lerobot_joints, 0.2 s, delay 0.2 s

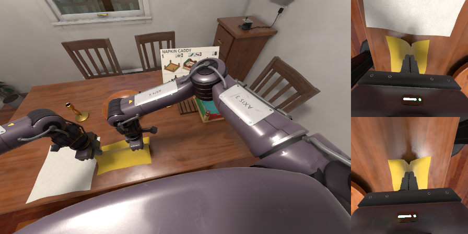R joints 89 -9 -108 83 -72 0 93, 376 114 86, 0 0 -100, -100 0 0, 2. L joints 96 72 -118 116 -68 -8 42, 379 324 86, 0 0 -100, 100 -1 0, 2. Torso joints 724. Base. Head -12 56. Camera 125 -12 673, 54 -12 -83, -21 -98 0
{"right_j1.pos": 88.5, "right_j2.pos": -9.1, "right_j3.pos": -108.4, "right_j4.pos": 83.2, "right_j5.pos": -71.7, "right_j6.pos": 0.4, "right_j7.pos": 92.7, "right_grip.pos": 2, "left_j1.pos": 95.7, "left_j2.pos": 71.8, "left_j3.pos": -118.2, "left_j4.pos": 116.0, "left_j5.pos": -68.4, "left_j6.pos": -8.4, "left_j7.pos": 41.8, "left_grip.pos": 2, "t1.pos": 724.1, "forward.pos": 0.0, "left.pos": 0.0, "turn_left.pos": 0.0, "pan.pos": -11.9, "tilt.pos": 55.9}

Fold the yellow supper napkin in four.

{"right_j1.pos": 96.1, "right_j2.pos": -8.6, "right_j3.pos": -108.7, "right_j4.pos": 87.7, "right_j5.pos": -70.8, "right_j6.pos": 6.7, "right_j7.pos": 96.5, "right_grip.pos": 0, "left_j1.pos": 101.5, "left_j2.pos": 73.3, "left_j3.pos": -117.0, "left_j4.pos": 119.2, "left_j5.pos": -74.4, "left_j6.pos": -5.2, "left_j7.pos": 44.0, "left_grip.pos": 0, "t1.pos": 721.9, "forward.pos": 0.0, "left.pos": 0.1, "turn_left.pos": 0.0, "pan.pos": -11.9, "tilt.pos": 55.9}
